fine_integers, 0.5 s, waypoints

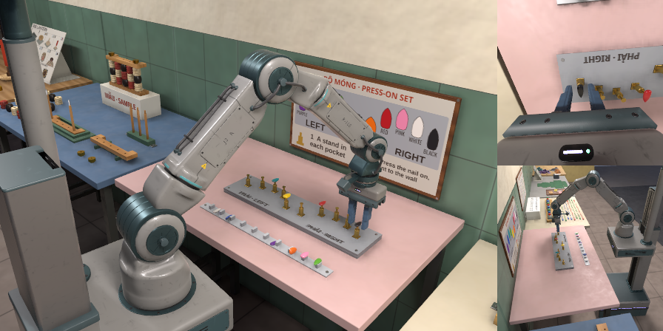R 608 -99 885, 0 0 -100, -14 99 0, 30. Base. Camera -279 -731 1581, 56 69 -45, 78 -63 1
60804,-9853,88490,2225,-31312,-30,2976,0,0,0

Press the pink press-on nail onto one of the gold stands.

57301,-9192,91120,2228,-31307,-11,2976,7,2,-1
